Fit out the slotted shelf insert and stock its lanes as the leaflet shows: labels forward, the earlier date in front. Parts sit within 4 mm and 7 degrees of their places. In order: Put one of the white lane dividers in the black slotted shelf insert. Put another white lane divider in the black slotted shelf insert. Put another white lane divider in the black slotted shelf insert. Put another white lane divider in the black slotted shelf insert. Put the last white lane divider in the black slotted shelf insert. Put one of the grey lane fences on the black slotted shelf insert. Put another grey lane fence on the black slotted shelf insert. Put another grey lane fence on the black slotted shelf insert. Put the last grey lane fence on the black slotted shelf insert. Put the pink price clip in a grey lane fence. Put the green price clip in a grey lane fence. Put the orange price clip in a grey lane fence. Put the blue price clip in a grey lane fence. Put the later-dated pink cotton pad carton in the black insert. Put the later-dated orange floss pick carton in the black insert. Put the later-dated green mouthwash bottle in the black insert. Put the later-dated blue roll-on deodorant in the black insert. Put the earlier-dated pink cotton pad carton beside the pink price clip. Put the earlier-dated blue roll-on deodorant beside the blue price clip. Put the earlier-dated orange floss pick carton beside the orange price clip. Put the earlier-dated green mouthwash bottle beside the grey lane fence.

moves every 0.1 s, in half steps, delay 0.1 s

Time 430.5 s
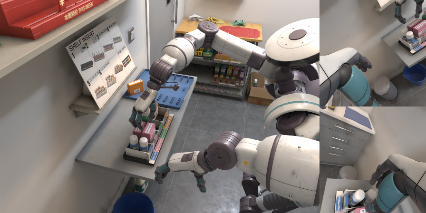C538 R485692465499600499424498435041t521527653i530588654m506589655e565632578 L521682375500600501594500467119t522514652i530370654m506370654e642606307

R510510612492540500500e560498572
R509514609492540498500e559504568
R509516609494540498500e560504564
R509516609494540498500e559508560
R511512610494540498500t500499500i500501500m500501500e558510555
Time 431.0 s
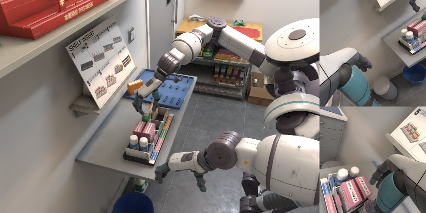C538 R486695493498600493406495466043t521526653i530589654m506590655e580632597 L521682375500600501594500467119t522514652i530370654m506370654e642606307

R510516612494540498500e561510554
R510514612494540498500e560510550
R512516612496540499500e561512548
R513514608496540499500e558512543
R513514608494540498500e561510541
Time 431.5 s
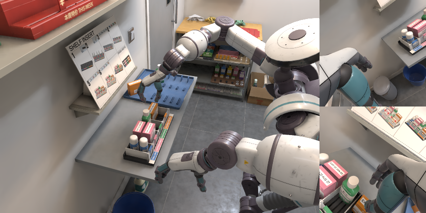C538 R489699521496599488400496500044t521526653i530590654m506590655e596635611 L521681375500600501594500467119t522514652i530370654m506370654e642606307

R513516610494540498500t500499500i500501500m500501500e559516539
R514516611494540498500e555518533
R513514610494540500500e555514531
R508514611496540501500e547512525
R499514613496540501500e542510521
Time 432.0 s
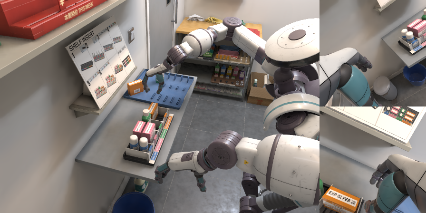C538 R491702548491598483406497535046t521525653i530591654m506591655e610639620 L521681375500600501594500467119t522514652i530370654m506370654e642606307

R489518612496538499500
R477514612496538501500t500499500i500501500m500501500
R463514608496534501500
R452512603498532501500e489508497
R442510595498530501500e476504491
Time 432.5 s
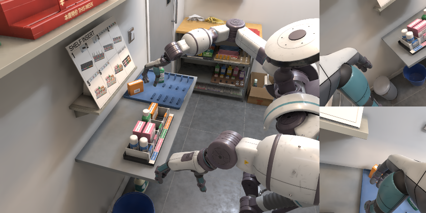C538 R485706576485597482422500563047t521524653i530592654m505592655e617643624 L521681375500600500594500467119t522514652i530370654m506370654e642606307

R435508591499528504500e465504485
R430510587499524504500e457510483
R429512583501524504500e453510477
R430518579501522504500e449514476
R442532566501518502500e454518478
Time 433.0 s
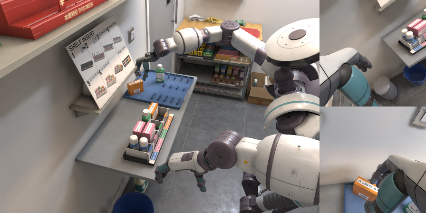C538 R468708599480597483438501579048t521524653i530592654m505592655e609644620 L521681375500600500594500467119t522514652i530370654m506370654e642606307

R463542541501512502500e469518484
R482540518501506502500
R495526503
hold
hold
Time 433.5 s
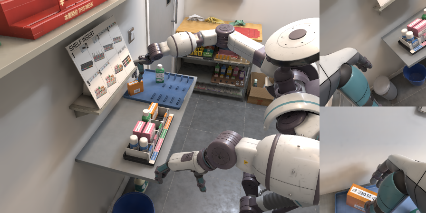C538 R462716606478596485444500583048t521524653i530592654m505592655e602648617 L521682375500600500594500467119t522514652i530370654m506370654e642606307

hold
hold
R498518499i500499500m500499500
R499536498t501502500m500498500
R501546498m500499500
R498536499t501506499i500497499m500498499
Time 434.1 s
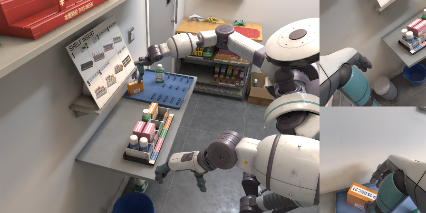C538 R462720606478596485444500583047t521524653i530592654m506591655e601650617 L521682375500600500594500467119t522514652i530370654m506370654e642606307

R500528500t500502500i500498500m500497500
R500520500t500504500i500496500m500495500
R500510500m500495500
Rt500503500i500496500m500495500
Rt500499500i500496500m500499500
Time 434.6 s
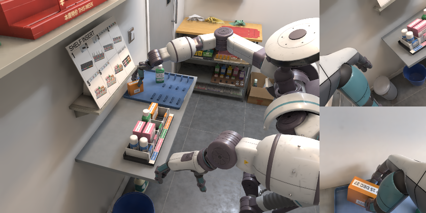C538 R461726606478596485444500583037t522529653i530587654m506586655e601654617 L521681375500600500594500467119t522514652i530370654m506370654e642606307

hold
Rt500503499i499500500m500498499
Rt500511498i500497499m500496499
Rt501516497i500493498m500494498
R500492500t501516497i500491498e500492500
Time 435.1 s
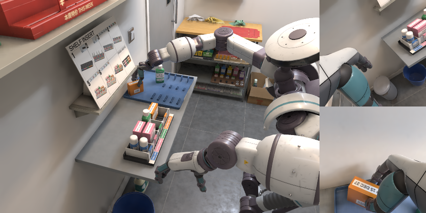C538 R461726606478596485444500583034t522531653i530585654m505585654e601654617 L521682375500600500594500467119t522514652i530370654m506370654e642606307

R500476500m501493498e502484501
R508460500i500491498e511480505
R527452500e527478514
R535468500e533480516
R529498500
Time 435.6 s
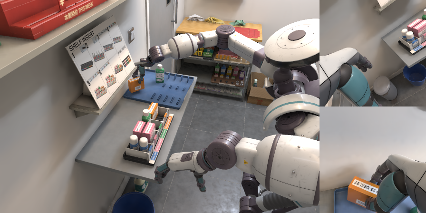C538 R464719606477596485444499583033t522532653i530584654m506584654e603650618 L521682375500600501594500467119t522514652i530370654m506370654e642607308

R513514500
R504522499
hold
hold
hold
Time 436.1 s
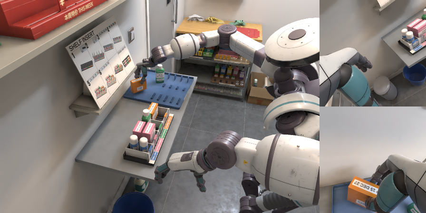C538 R467721606478596485444500583033t522531653i530584654m506584654e606650620 L521682375500600500594500467119t522514652i530370654m506370654e642606307

hold
hold
R498514499
R501526498498498499500
R501530498
